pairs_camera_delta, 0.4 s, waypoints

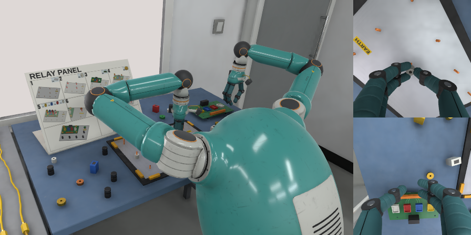R 257 -78 1296, -9 89 45, -81 20 -55, 21, tips 0 -19 145, 12 19 147, -12 19 147. L 3 73 1108, -8 88 47, -8 46 -88, 3, tips 0 11 145, 12 -10 146, -12 -10 147. Base. Camera 623, 8 -89 -46

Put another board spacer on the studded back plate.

R: position x=-1 y=+0 z=-1 rotation rx=+0.1 ry=+0.2 rz=-0.3 grip=+1 thumb thumb_x=+0 thumb_y=-1 thumb_z=+1 index index_x=+0 index_y=+0 index_z=+0 middle middle_x=+0 middle_y=+0 middle_z=+0 | L: position x=-1 y=+9 z=+5 rotation rx=-0.1 ry=-0.3 rz=+0.0 grip=-3 thumb thumb_x=+0 thumb_y=-11 thumb_z=-5 index index_x=+0 index_y=+8 index_z=-3 middle middle_x=+0 middle_y=+10 middle_z=-4 | base forward=-1 left=+0 turn_left=+0.0
